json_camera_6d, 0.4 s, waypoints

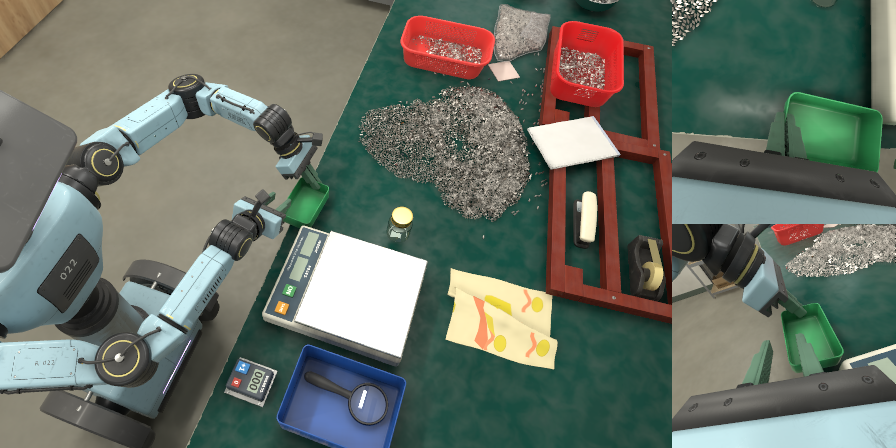R -139 -57 1163, 39 -44 81, 89 40 -21, 34. L -53 -107 1254, 47 63 61, -42 77 -47, 2. Camera 1053, 2 -51 -86
{"right": {"position": [-0.139, -0.057, 1.163], "rotation": [0.229, -0.808, -0.543, 0.893, 0.396, -0.212], "gripper": 0.034}, "left": {"position": [-0.053, -0.107, 1.254], "rotation": [0.774, 0.038, -0.632, -0.424, 0.773, -0.473], "gripper": 0.002}}

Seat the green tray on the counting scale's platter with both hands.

{"right": {"position": [-0.131, -0.054, 1.209], "rotation": [0.221, -0.812, -0.541, 0.904, 0.378, -0.199], "gripper": 0.034}, "left": {"position": [-0.052, -0.107, 1.255], "rotation": [0.774, 0.039, -0.632, -0.425, 0.772, -0.473], "gripper": 0.000}}
